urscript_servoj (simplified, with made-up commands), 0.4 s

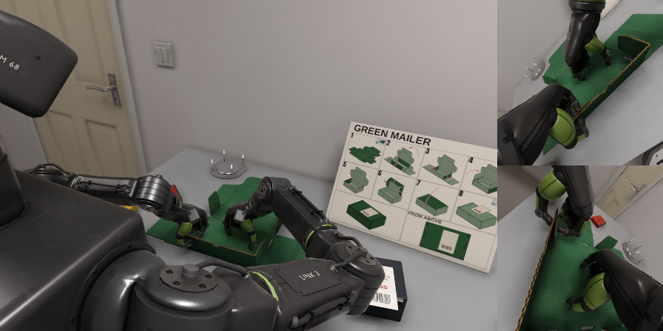R joints 62 25 -74 79 83 -55 -30, 516 -21 837, -1 0 -100, 27 96 0, 46, tips 15 5 124, 15 88 125, 6 44 73, -10 40 65, -21 39 59. L joints 57 33 -78 118 31 -87 71, 428 70 857, -7 3 -100, -99 13 7, 3, tips 18 -32 106, 19 -57 107, 6 -44 66, -10 -42 59, -22 -40 53. Torso joints 425. Base. Camera -121 -380 1488, 77 40 -50, 45 -89 -1
right: servoj([1.0851, 0.4449, -1.2970, 1.3731, 1.4457, -0.9568, -0.5232])
right: rq_move(132)
right: set_thumb([0.015, 0.005, 0.124])
right: set_index([0.015, 0.088, 0.125])
right: set_middle([0.006, 0.044, 0.073])
right: set_ring([-0.010, 0.040, 0.065])
right: set_little([-0.021, 0.039, 0.059])
left: servoj([0.9873, 0.5824, -1.3531, 2.0556, 0.5417, -1.5134, 1.2399])
left: rq_move(246)
left: set_thumb([0.018, -0.032, 0.106])
left: set_index([0.019, -0.057, 0.107])
left: set_middle([0.006, -0.044, 0.066])
left: set_ring([-0.010, -0.042, 0.059])
left: set_little([-0.022, -0.040, 0.053])
set_torso([0.425])
set_base([0.000, 0.000, 0.0000])

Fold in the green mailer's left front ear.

right: servoj([1.0785, 0.4313, -1.3198, 1.3479, 1.4264, -0.9675, -0.5178])
right: rq_move(127)
right: set_thumb([0.015, 0.003, 0.124])
right: set_index([0.014, 0.089, 0.126])
left: servoj([0.9887, 0.5830, -1.3508, 2.0634, 0.5464, -1.5215, 1.2413])
left: rq_move(249)
left: set_little([-0.021, -0.040, 0.054])
set_base([0.000, 0.000, -0.0001])
